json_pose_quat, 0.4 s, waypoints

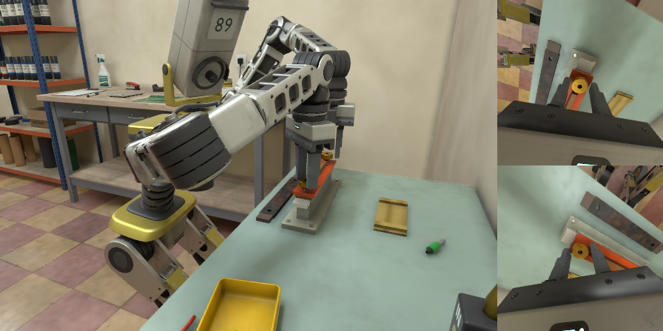R 368 -161 948, 0 0 -100, -61 79 0, 37. L 387 28 948, 0 0 -100, 100 6 0, 37. Base. Camera 466 -777 1197, -32 89 -34, 94 33 -1
{"right": {"position": [0.368, -0.161, 0.948], "rotation": [0.000, -0.322, 0.947, 0.001], "gripper": 0.037}, "left": {"position": [0.387, 0.028, 0.948], "rotation": [0.001, 0.686, 0.728, 0.001], "gripper": 0.037}, "base": [0.000, 0.000, 0.000]}

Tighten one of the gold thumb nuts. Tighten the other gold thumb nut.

{"right": {"rotation": [0.000, -0.349, 0.937, 0.001]}, "left": {"position": [0.386, 0.029, 0.948], "rotation": [0.001, 0.665, 0.747, 0.001]}}
